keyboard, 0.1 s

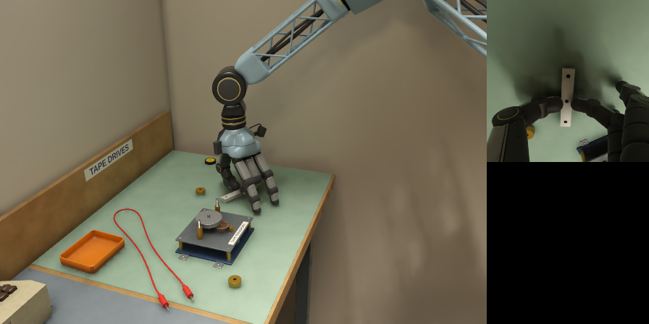R -19 597 1067, 6 100 -8, 65 -10 -76, 12, tips 0 -20 158, 30 94 176, 0 15 161, -30 95 176. Camera 610, -1 43 90, 100 2 0

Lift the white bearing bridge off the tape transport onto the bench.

> f1 x12
